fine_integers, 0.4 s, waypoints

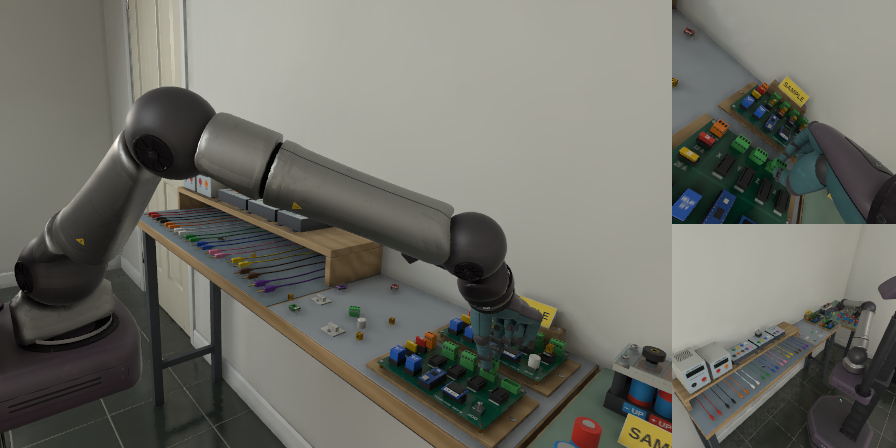R 515 -480 48, 7 -3 -100, 100 3 7, 0, tips 16 37 124, 16 59 125, 7 45 63, -10 43 56, -22 42 51. Base. Camera -24 -720 375, 65 72 -24, 75 -66 6
51488,-47960,4763,21446,21970,435,0,1570,3712,12404,1592,5865,12536,674,4465,6313,-1035,4309,5612,-2195,4159,5095,0,0,0

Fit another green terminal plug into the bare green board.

51538,-47947,4345,21403,22032,498,0,1784,6409,11209,2105,3205,11294,671,4464,6300,-1048,4338,5596,-2125,4068,5164,4,-2,0
